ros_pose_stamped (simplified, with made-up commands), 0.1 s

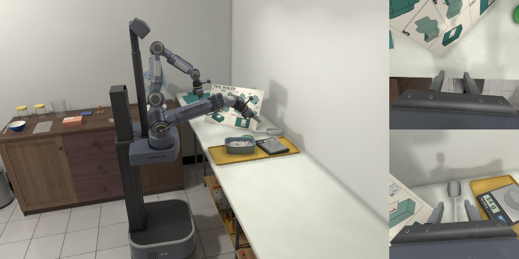R 729 25 123, 76 -4 -64, -5 -100 0, 50. L 389 280 182, 17 0 -98, 0 -100 0, 46. Base. Camera 47 -1743 935, 12 90 -43, 99 -16 -4
right_pose: {position: {x: 0.7287, y: 0.0254, z: 0.1225}, orientation: {x: 0.906, y: -0.023, z: 0.422, w: 0.013}}
right_gripper: {position: 0.0501}
left_pose: {position: {x: 0.3893, y: 0.2804, z: 0.1824}, orientation: {x: 0.996, y: -0.001, z: 0.087, w: 0.000}}
left_gripper: {position: 0.0460}
base: {forward: 0.0000, left: 0.0000, turn_left: 0.000}

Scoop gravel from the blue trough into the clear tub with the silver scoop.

right_pose: {position: {x: 0.7287, y: 0.0253, z: 0.1223}, orientation: {x: 0.906, y: -0.025, z: 0.423, w: 0.010}}
right_gripper: {position: 0.0471}
